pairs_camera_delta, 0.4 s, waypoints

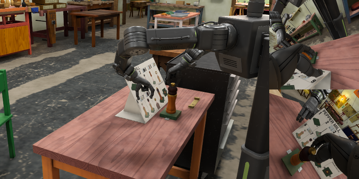R 205 -29 1578, -4 94 34, -99 -7 8, 21, tips 11 23 104, 20 57 105, 5 57 105, -8 34 48, -18 33 44. L 50 37 1476, 8 95 31, -98 14 -17, 50, tips 12 -8 105, 20 -70 105, 5 -71 105, -8 -34 56, -18 -33 51. Base. Camera 690, 4 -94 -34

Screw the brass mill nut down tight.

R: position x=+0 y=-2 z=+2 rotation rx=+1.9 ry=-46.4 rz=-17.1 grip=+8 thumb thumb_x=+0 thumb_y=-4 thumb_z=+0 index index_x=+0 index_y=+3 index_z=+0 middle middle_x=+0 middle_y=+3 middle_z=+0 ring ring_x=+0 ring_y=+0 ring_z=+1 little little_x=+1 little_y=+1 little_z=-1 | L: position x=+1 y=+0 z=+0 grip=+1 thumb thumb_x=+0 thumb_y=+0 thumb_z=+0 index index_x=+0 index_y=+1 index_z=+0 middle middle_x=+0 middle_y=+0 middle_z=+0 ring ring_x=+0 ring_y=+0 ring_z=+0 little little_x=+0 little_y=+0 little_z=+0 | base forward=+0 left=+0 turn_left=+0.0
